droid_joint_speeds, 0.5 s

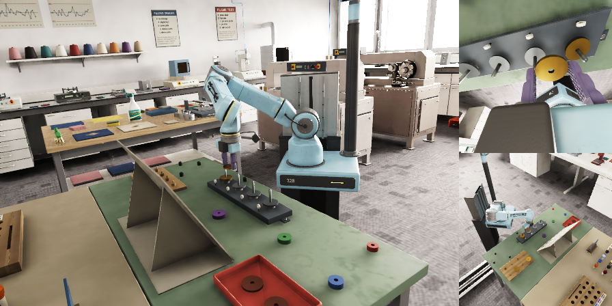R joints -95 -59 -93 121 -90 86 47, 416 -213 114, 0 -1 -100, -64 -76 1, 47. Torso joints 523. Base. Camera 1408 132 481, -90 -32 -29, -31 95 -8

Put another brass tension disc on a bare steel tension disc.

[-0.12, -0.02, -0.01, 0.07, -0.03, -0.04, 0.21, 0.49, 0.000, 0.000, 0.000, 0.000]
